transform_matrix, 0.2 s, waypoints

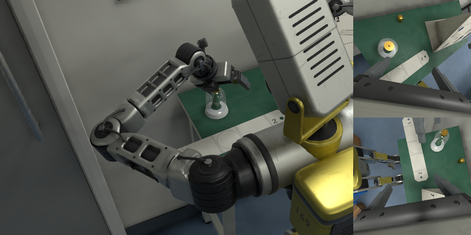R 342 -172 213, 0 42 -91, 100 0 0, 110. L 434 -3 158, 11 -54 -84, -65 -68 35, 110. Base. Camera -425 404 1024, 68 -19 -71, -38 -92 -12
right matrix: 0.001 1.000 -0.005 0.342 0.906 0.002 0.424 -0.172 0.424 -0.005 -0.905 0.213; gripper: 0.110
left matrix: 0.755 -0.645 0.113 0.434 -0.501 -0.680 -0.536 -0.003 0.423 0.348 -0.837 0.158; gripper: 0.110
base: 0.000 0.000 0.000

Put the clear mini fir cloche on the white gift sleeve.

right matrix: 0.007 1.000 -0.006 0.342 0.901 -0.004 0.435 -0.171 0.435 -0.009 -0.901 0.214
left matrix: 0.769 -0.598 0.225 0.458 -0.507 -0.785 -0.355 0.003 0.389 0.159 -0.907 0.143
